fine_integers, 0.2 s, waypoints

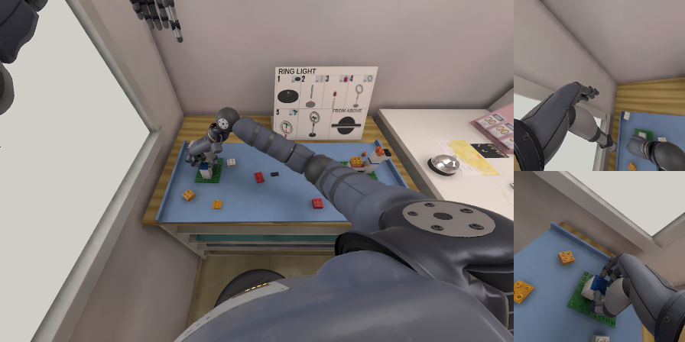R 560 -7 922, -8 7 -99, 43 90 3, 18, tips 16 24 106, 17 68 108, 6 45 63, -10 43 56, -22 42 51. L 649 -45 1311, 0 0 -100, -98 -18 0, 96, tips 15 12 123, 21 -106 124, 4 -106 125, -13 -107 122, -28 -104 102. Head -24 53. Camera 118 -30 1429, 55 -24 -80, -40 -92 0
55990,-738,92212,-6672,-29701,-816,1762,1632,2390,10616,1694,6841,10845,612,4461,6301,-987,4312,5567,-2173,4160,5129,64938,-4505,131085,-24101,20132,-30,9600,1503,1197,12309,2111,-10565,12424,396,-10619,12530,-1255,-10691,12154,-2816,-10436,10223,-4112,9283

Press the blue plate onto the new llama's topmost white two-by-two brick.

56000,-748,92232,-6677,-29697,-817,2491,1530,1779,10719,1593,7498,10849,612,4412,6546,-992,4223,5747,-2121,4117,5170,64943,-4526,131098,-24100,20132,-31,9600,1502,1197,12309,2111,-10565,12424,396,-10618,12530,-1256,-10691,12154,-2816,-10436,10223,-4109,9283
